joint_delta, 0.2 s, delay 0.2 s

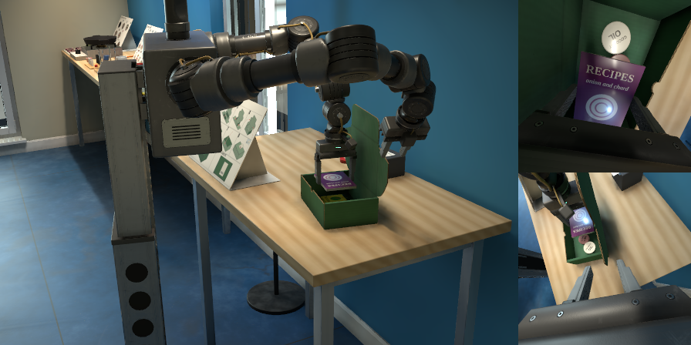R joints 111 38 -125 91 -37 37 -115, 580 -206 243, -3 57 -82, 100 1 -3, 44. L joints 99 -1 -122 92 -58 8 -86, 494 25 93, 0 1 -100, -100 -2 0, 94. Torso joints 848. Base. Camera -18 -1619 739, 16 93 -34, 98 -18 -3

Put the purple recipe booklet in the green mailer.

R500501500500500500499500 L432483458446538461471490 B500500500
